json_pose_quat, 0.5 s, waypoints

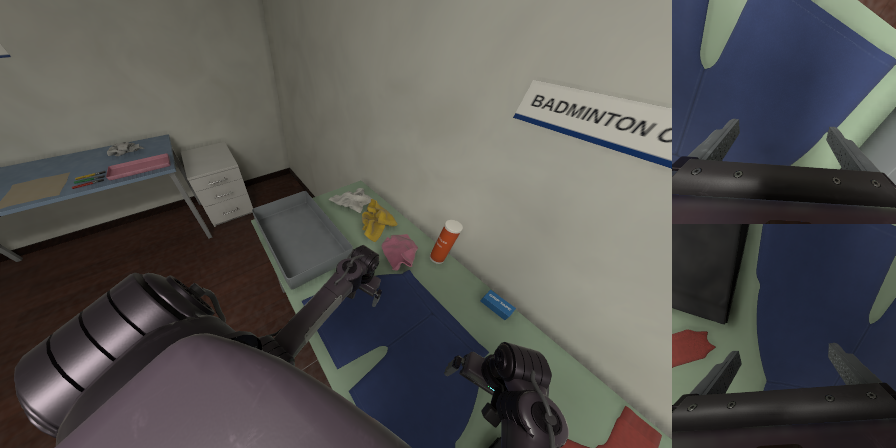R 407 -176 185, 0 0 -100, 0 100 0, 110. L 489 200 132, 0 0 -100, 0 100 0, 110. Base. Head 35 45. Camera 122 46 878, 58 40 -71, 57 -82 0
{"right": {"position": [0.407, -0.176, 0.185], "rotation": [0.001, 0.000, -1.000, 0.000], "gripper": 0.110}, "left": {"position": [0.489, 0.200, 0.132], "rotation": [0.001, 0.000, -1.000, 0.000], "gripper": 0.110}, "base": [0.000, 0.000, 0.000], "head": [0.609, 0.786]}

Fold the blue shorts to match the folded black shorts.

{"right": {"position": [0.407, -0.174, 0.185]}, "left": {"position": [0.489, 0.201, 0.132]}, "base": [0.083, 0.091, 0.077]}
